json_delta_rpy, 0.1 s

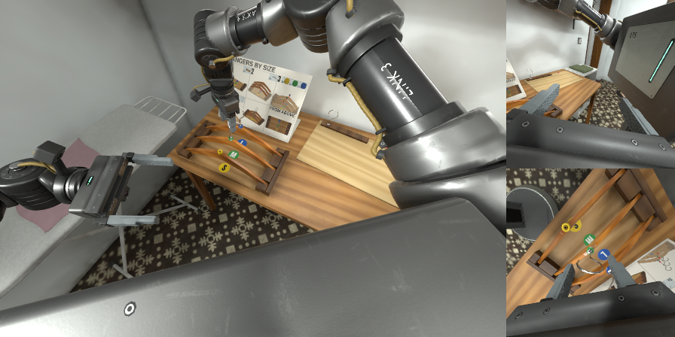R 602 -33 209, 0 0 -100, 94 33 0, 61. L 299 131 347, -20 -97 -12, -98 21 -6, 110. Base. Camera 118 -15 645, 52 -12 -84, -22 -97 0

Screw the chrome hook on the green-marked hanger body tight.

{"right": {"position": {"x": 0.0, "y": -0.3, "z": 0.4}, "rotation": {"roll": 0.0, "pitch": 0.2, "yaw": 9.1}, "grip": 0.19}}
